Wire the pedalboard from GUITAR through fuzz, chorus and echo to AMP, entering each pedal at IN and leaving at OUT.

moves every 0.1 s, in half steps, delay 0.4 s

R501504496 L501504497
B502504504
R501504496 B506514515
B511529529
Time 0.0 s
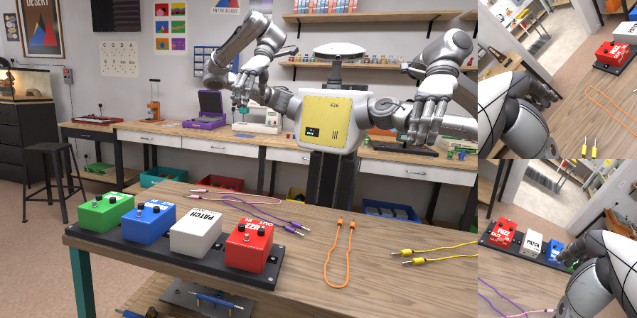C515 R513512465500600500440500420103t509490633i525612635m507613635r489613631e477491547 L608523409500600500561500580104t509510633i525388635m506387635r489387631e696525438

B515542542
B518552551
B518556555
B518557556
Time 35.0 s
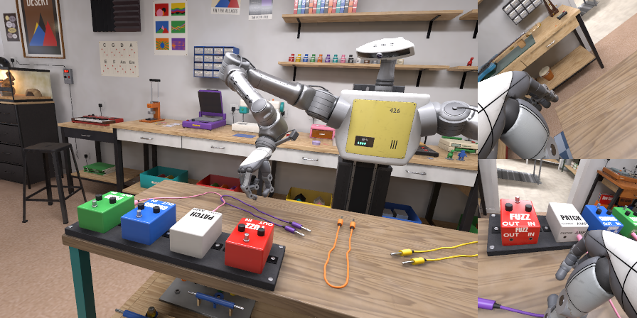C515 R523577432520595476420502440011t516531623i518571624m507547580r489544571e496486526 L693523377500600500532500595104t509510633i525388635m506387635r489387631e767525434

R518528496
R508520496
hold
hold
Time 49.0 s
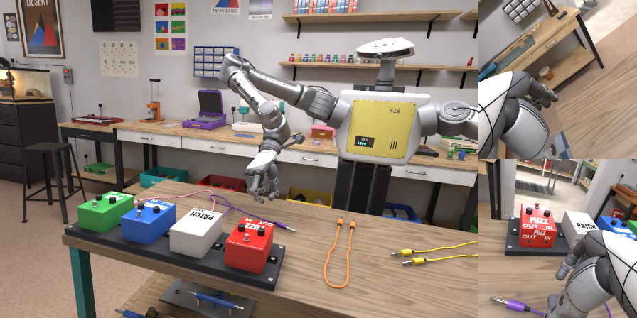C515 R526578429520595476429497430012t516531622i518571624m507547580r489543571e496487523 L693523377500600500532500595104t509510633i525388635m506387635r489387631e767525434

hold
hold
hold
R505506496
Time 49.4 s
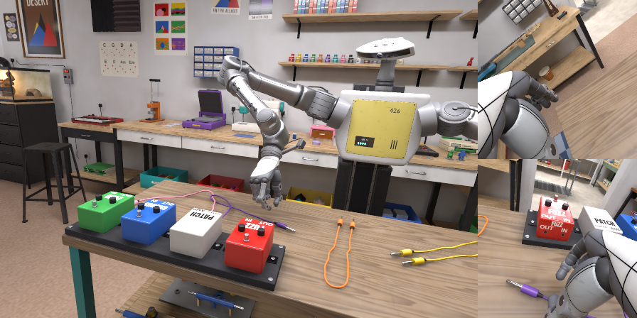C515 R529583429523595480435499424012t516531622i518571624m507547580r489543571e496489522 L693523377500600500532500595104t509510633i525388635m506387635r489387631e767525434

R512512491
R519518485
R524522478500502500500
R522528481
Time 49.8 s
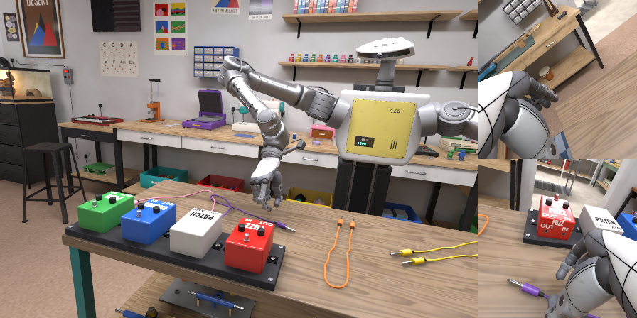C515 R529583429523595479435499424012t516531622i518571624m507547580r489543571e496490522 L693523377500600500532500595104t509510633i525388635m506387635r489387631e767525434

R515530487
R509526494e505506476
R503522500
R500518503
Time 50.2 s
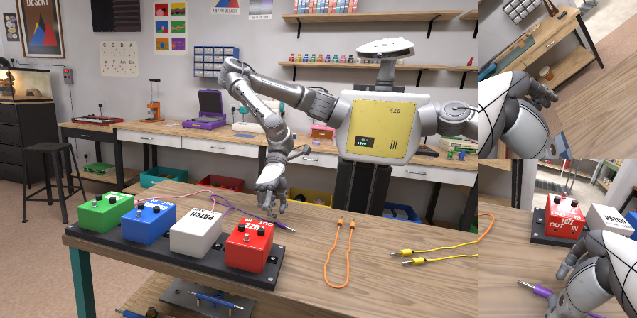C515 R534587425524595479435500424012t516531622i518571624m507547580r489543571e496492515 L693523377500600500532500595104t509510633i525388635m506387635r489387631e767525434

R499514504
R500508503
hold
hold
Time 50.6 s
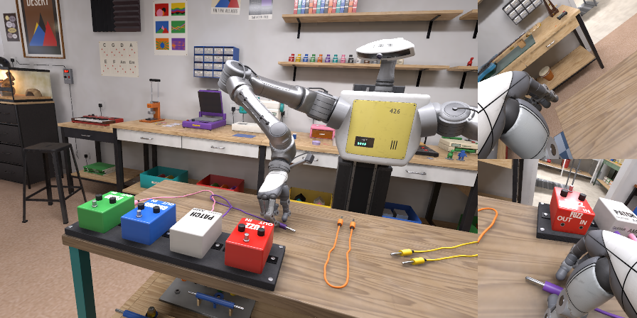C515 R535592424523595479435500424012t516531622i518571624m507547580r489543571e497494510 L693523377500600500532500595104t509510633i525388635m506387635r489387631e767525434

Rt500502500i500498500
Rt501505500i500495500
Rt501505500
Rt501506500i501495500
Rt501505500i501495500
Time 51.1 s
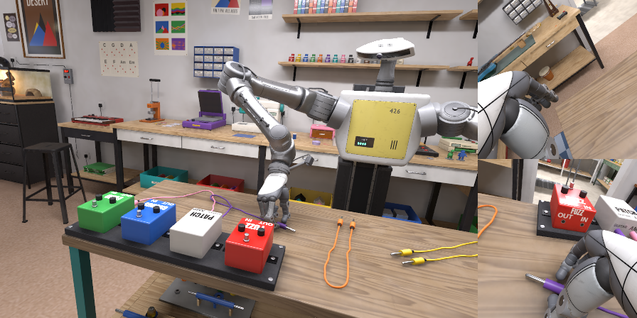C515 R535593424523595479435500424012t516531622i518571624m507547580r489543571e497495509 L693523377500600500532500595104t509510633i525388635m506387635r489387631e767525434

Rt501506500i501495500
Rt501502500i500499500
Rt501511495i502489494m500500499r500500499
Rt502522489i504478486m500500496r500500497
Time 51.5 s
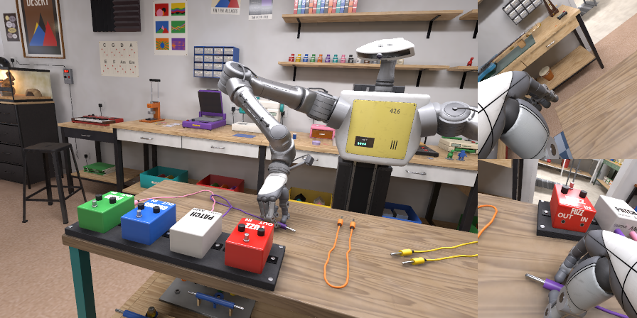C515 R535593424523595479435500424003t517537623i519565624m507547580r489543571e497495509 L693523377500600500532500595104t509510633i525388635m506387635r489387631e767525434

Rt504530484i506472480
Rt504530484m500500497r500500497
Rt503529485i505474483m500500497r500500497
Rt503524488i504478487m500500497r500500497
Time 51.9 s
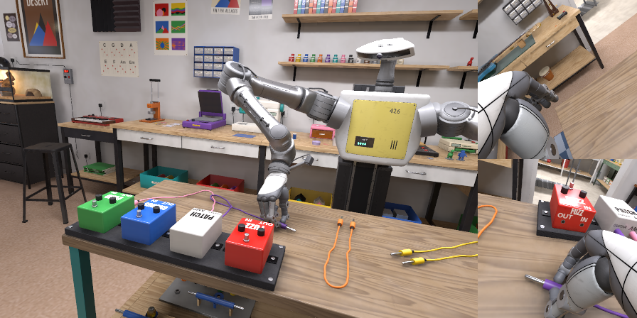C515 R535593424523595479435500424000t518540622i519562623m507547579r489543570e497495509 L693523377500600500532500595104t509510633i525388635m506387635r489387631e767525434

Rt502518492i503483491m500500497r500501497
Rt501514494i502486493m500500497r500501497
Rt502515494m500500497r500501497
R500500503t501515493m500500497r500501497
